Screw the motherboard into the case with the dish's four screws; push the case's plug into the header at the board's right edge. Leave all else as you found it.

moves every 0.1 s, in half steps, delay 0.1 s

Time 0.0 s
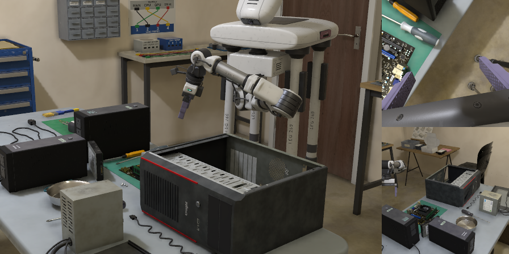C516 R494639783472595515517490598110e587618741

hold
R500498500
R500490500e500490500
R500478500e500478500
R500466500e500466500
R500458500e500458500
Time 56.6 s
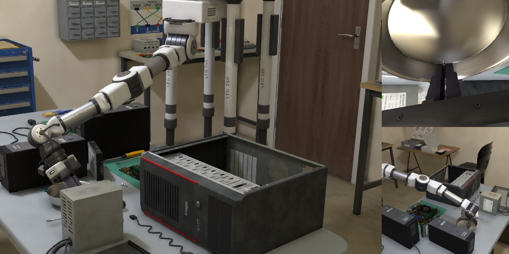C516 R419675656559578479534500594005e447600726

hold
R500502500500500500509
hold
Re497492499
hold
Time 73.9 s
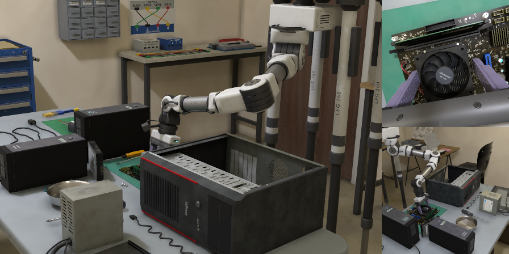C516 R474675720479597484439500579079e551594670

R500500500500500500460
R500500500500500500490
R500500500500500500490
R500500500500500500490
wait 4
R500488500
R500474500
R500450500
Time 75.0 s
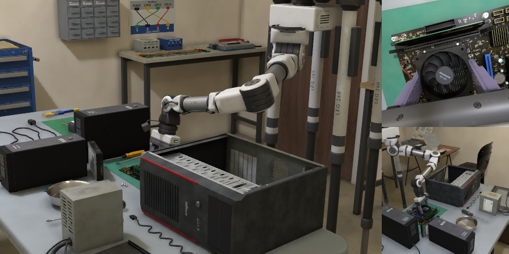C516 R474674720480597484439500579074e551593670

R501434502
R501428502
R501440502
R501464502
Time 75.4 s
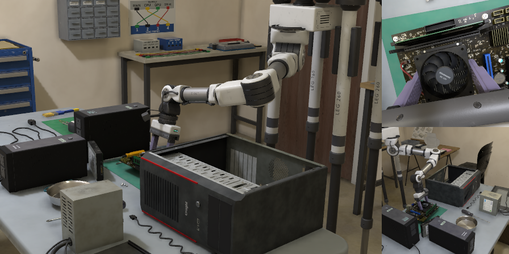C516 R474664720479597484439500579074e551589669

R500484500
hold
hold
hold
R505470497
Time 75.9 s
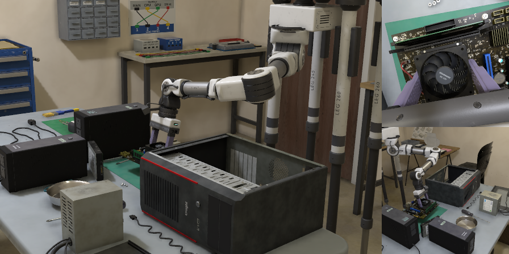C516 R474660720479596484439500579074e552586668

R508440493
R512412489
R514406488
R514402485
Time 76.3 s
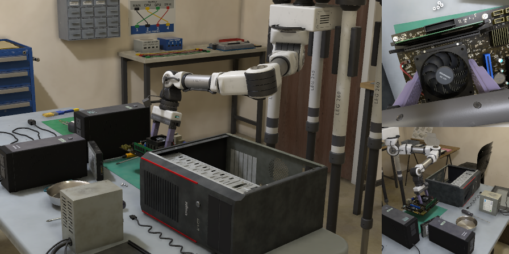C516 R475651719479597484438500579074e554581667

R515402482
R524404470
R534412455e561468481
R548430435499500503500e583476480
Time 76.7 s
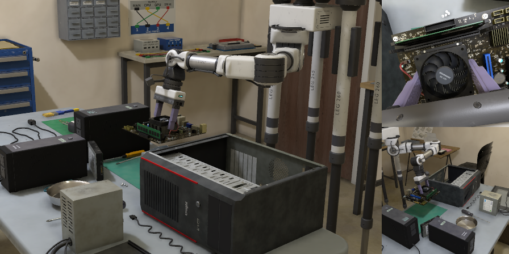C516 R478632715479597484438500579074e560571665

R559450422
R566472411498500504500
R570484404
R573494402498498504500
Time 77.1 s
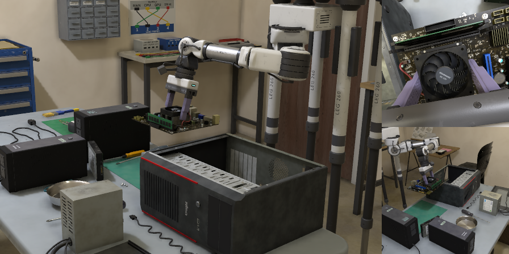C516 R491621697477596483439499579074e585568660

R573494402498498504500
R573494402498500504500
R572492401498500504500
R573492402
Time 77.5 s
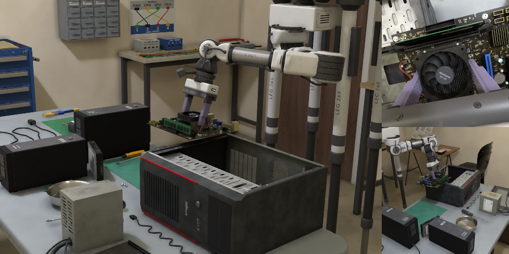C516 R503621680475595481439499579074e604570661

R573490402498498504500
R573492402498498504500
R573492402498500504500
R570496404497500506500
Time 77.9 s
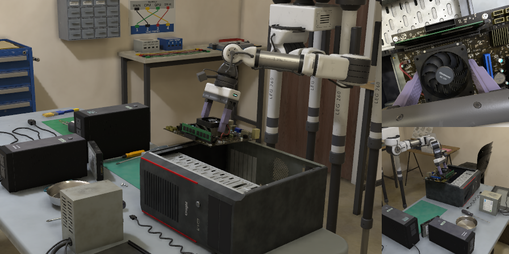C516 R518620660473594480438499579074e624573667

R566500411493500511500
R556514426486498520500
R545526442480498525500
R535538464477498527500
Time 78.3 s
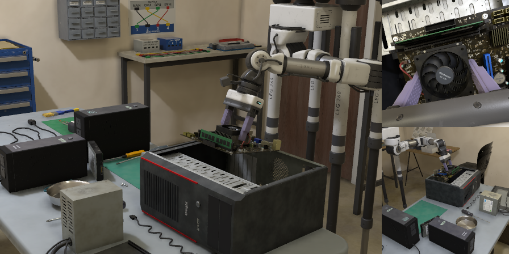C516 R531622641463589473439499579074e643583678

R527544482478500526500
R521546500483500523500
R517548509488500519500
R516546516490500515500
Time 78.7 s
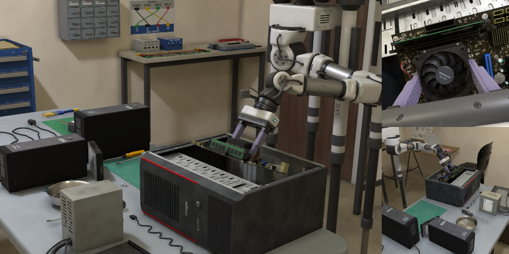C516 R536630637450578462438500579074e651594688

R519546517494500510500
R516544516
R511544512502500499500
R502544503507500492500
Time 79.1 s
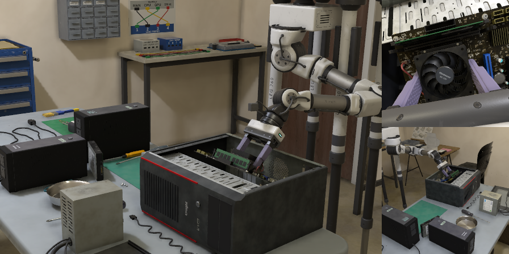C516 R539641640445572458439499579074e656606699

R496544498513500486500
R493544495517500481500
R494546497521500476500
R496544498522500474500
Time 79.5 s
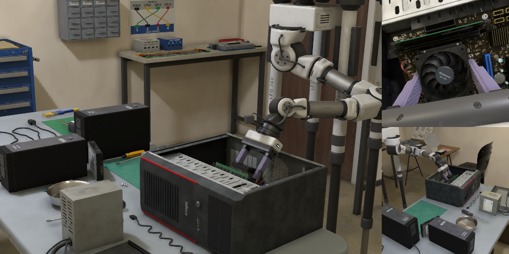C516 R539650640452579463439499579074e653605694

R496542498522500474500
R497542499520500475500
R497542499520500475500
R500536500516500479500
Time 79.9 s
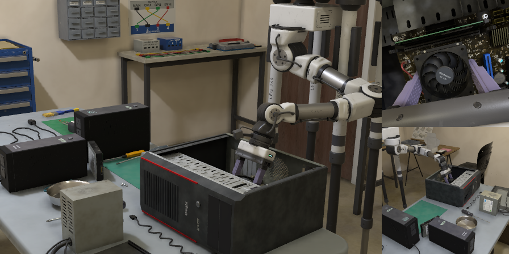C516 R538661639470593477438499579074e641600681

R501528502513500486500
R504514502508500493500
hold
hold
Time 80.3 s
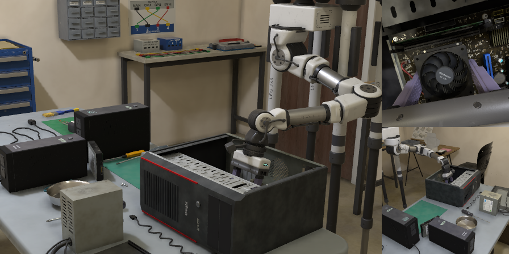C516 R538667639478596484439499579074e637599678

hold
hold
R506498494502500499500
R509498488
R513500483
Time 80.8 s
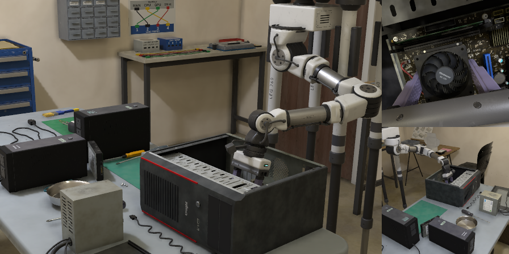C516 R539667639479596485439499579074e637599678

R513500486
R509498492
R503496498502500499500
hold
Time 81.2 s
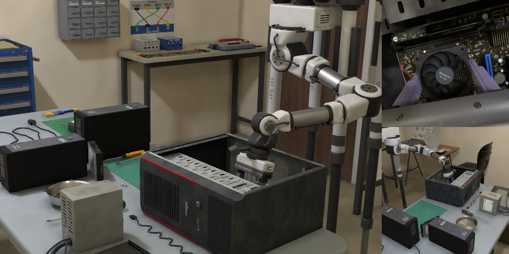C516 R541668636479597485439499579074e638599678

hold
R500494500500500500500
R500498500
R501504502
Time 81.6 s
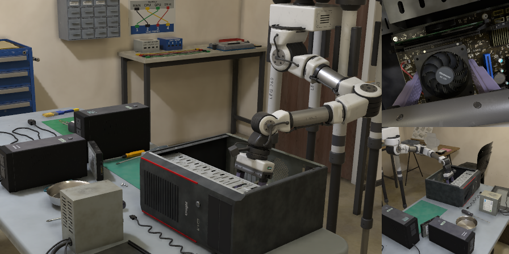C516 R541668636479597485439499579074e637599678

R499510503
R501510502
R500506500
hold
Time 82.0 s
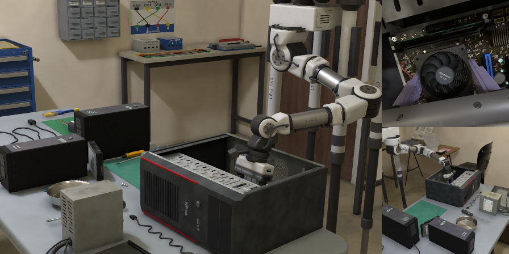C516 R541670636479597485439499579074e637600678

hold
R500502500500500500515
R500500500
hold
hold
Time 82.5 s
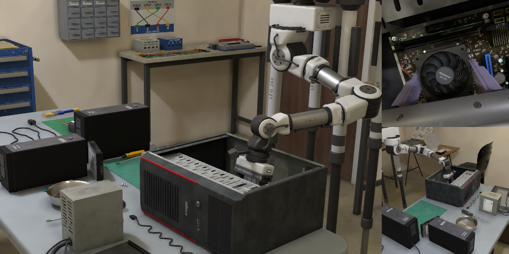C516 R541670636479597485439499579089e637600678

hold
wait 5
R501478502
R502456503
R502438503
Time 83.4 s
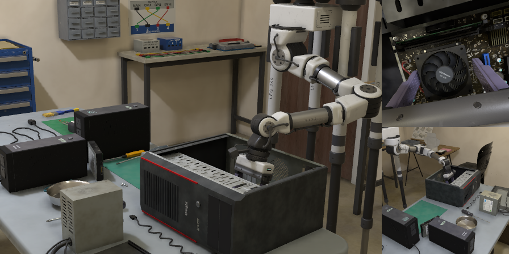C516 R541668636479597485439499579089e637599678

R502436503
R502442503
R501456502
R501476502
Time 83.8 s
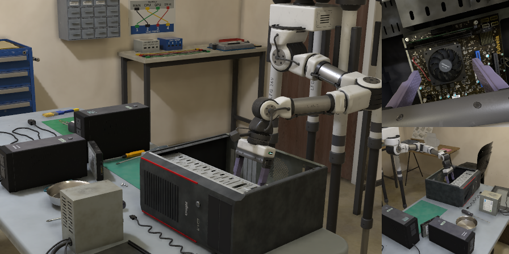C516 R541656637479597485439499579089e639593677

hold
hold
hold
R491476512498500501462
R481450527498500504500
